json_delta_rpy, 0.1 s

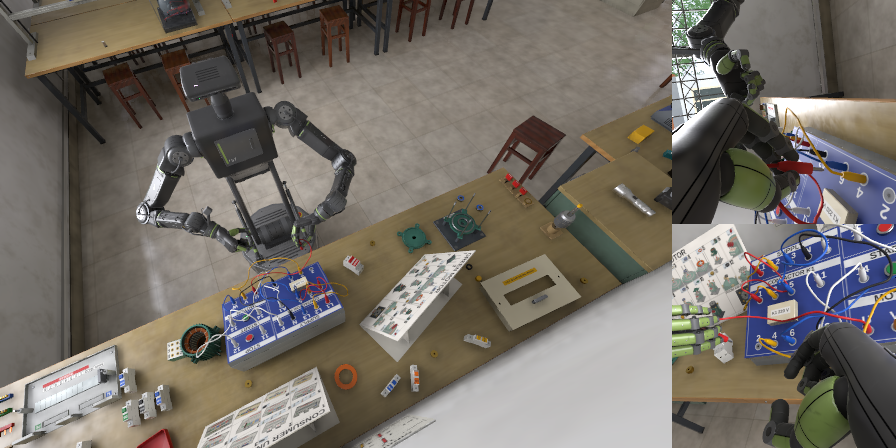R 412 -91 959, 2 88 -48, 99 -7 -8, 12, tips 17 28 106, 17 66 108, 6 43 74, -10 40 66, -22 40 60. L 520 72 959, 57 -51 -64, 66 75 -1, 1, tips 14 -38 123, 22 -58 126, 4 -51 125, -12 -48 122, -28 -50 109. Base. Camera 1087 5 2018, -48 18 -86, 42 90 -4

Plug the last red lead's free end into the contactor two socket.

{"right": {"position": {"x": -0.8, "y": -11.3, "z": -5.8}, "rotation": {"roll": -2.0, "pitch": -0.7, "yaw": 3.8}}, "left": {"position": {"x": 9.9, "y": -0.6, "z": -16.8}, "rotation": {"roll": 1.1, "pitch": -1.5, "yaw": -1.5}, "grip": 0.00, "thumb": {"thumb_x": 0.0, "thumb_y": 1.0, "thumb_z": 1.0}, "index": {"index_x": 0.0, "index_y": -1.0, "index_z": 0.0}}}
